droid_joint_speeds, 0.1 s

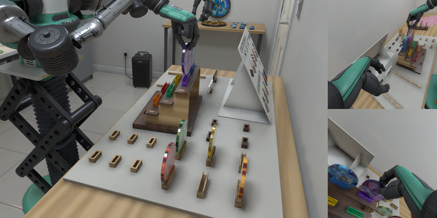R joints 75 22 -60 103 31 -92 58, 560 -4 293, 21 2 -98, 98 7 21, 3, tips 15 37 124, 23 56 125, 6 54 125, -10 43 56, -22 42 51. L joints 64 60 -21 65 97 -101 -26, 501 429 315, -22 -31 -92, -82 57 0, 40, tips 15 -19 125, 23 -74 125, 6 -74 125, -10 -40 66, -22 -39 59. Torso joints 288. Base. Camera 751 -827 501, -28 84 -46, 95 31 1

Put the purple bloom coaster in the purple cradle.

[0.02, 0.02, 0.01, -0.05, 0.15, 0.12, -0.29, 1.00, 0.000, 0.000, 0.000, 0.000, 0.000, 0.000, 0.000, 0.000, 0.000, 0.000, 0.000, 0.000, 0.000, 0.000, 0.000, 0.00, 0.00, 0.00, -0.01, 0.00, 0.00, 0.00, 0.58, 0.000, 0.000, 0.000, 0.000, 0.000, 0.000, 0.000, 0.000, 0.000, 0.000, 0.000, 0.000, 0.000, 0.000, 0.000, 0.000, 0.000, 0.000, 0.00]
